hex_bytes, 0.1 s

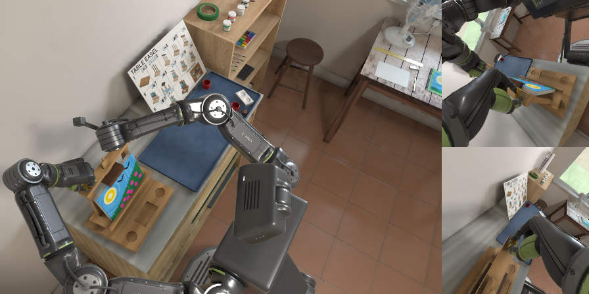R -235 930 602, -19 98 6, 30 0 95, 3, tips 15 33 124, 16 58 126, 7 45 63, -10 43 56, -22 42 51. L -313 927 430, -10 98 17, -88 0 -48, 3, tips 16 -34 124, 17 -59 125, 7 -45 63, -11 -42 56, -22 -42 51. Base. Camera 1276, 8 84 54, 100 -10 0

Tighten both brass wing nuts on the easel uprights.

800800800800800800FFE800800800800800800800800800800800800800800800800800800800800800FFF800800800800800800800800800800800800800800800800800800
